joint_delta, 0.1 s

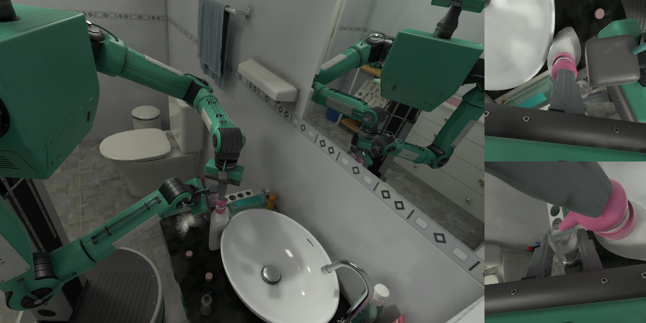R joints 1 0 -37 107 9 -58 25, 486 101 181, 52 57 -63, 34 -82 -46, 30. L joints 60 26 -78 103 66 -90 -32, 513 48 251, -2 -7 -100, -97 26 0, 0. Torso joints 740. Base. Camera 487 -559 852, 10 80 -60, 99 -3 13

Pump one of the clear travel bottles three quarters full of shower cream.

R501500500502500498500494 L505501504505508490503500 T499 B500500500
